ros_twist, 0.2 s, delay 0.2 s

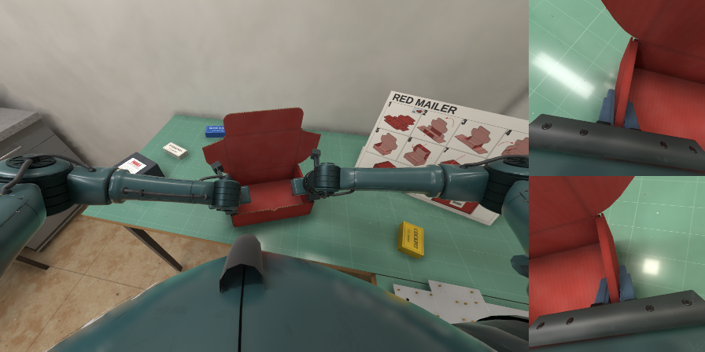R 495 -163 29, 52 7 -85, 11 -99 -1, 9. L 468 71 33, 53 7 -85, 12 -99 -1, 9. Base. Head -5 49. Camera 107 -6 550, 66 -5 -75, -8 -100 0

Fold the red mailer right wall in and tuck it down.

right_twist: {linear: {x: 0.053, y: 0.041, z: -0.002}, angular: {x: 0.00, y: -0.02, z: -0.54}}
right_gripper: {position: 0.007}
left_twist: {linear: {x: 0.183, y: 0.036, z: 0.001}, angular: {x: -0.01, y: 0.01, z: -0.57}}
left_gripper: {position: 0.004}
cmd_vel: {linear: {x: 0.000, y: 0.000}, angular: {z: 0.00}}
head: {pan: 0.00, tilt: 0.00}
